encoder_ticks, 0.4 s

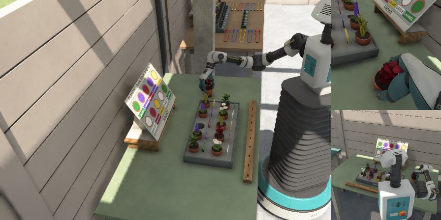R joints 28 41 87 66 -81 -7, 531 -382 17, -9 33 -94, 97 26 0, 52, tips 15 11 124, 24 78 126, 6 79 126, -10 40 65, -21 39 59. Torso joints 342. Base. Camera 1144 1205 1161, -14 -78 -61, -96 25 -9
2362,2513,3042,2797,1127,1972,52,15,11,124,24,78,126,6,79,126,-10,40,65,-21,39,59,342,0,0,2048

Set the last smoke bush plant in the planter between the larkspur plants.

2386,2528,3072,2807,1094,2009,37,15,23,123,24,73,125,6,73,125,-10,40,61,-20,39,54,343,0,0,2048
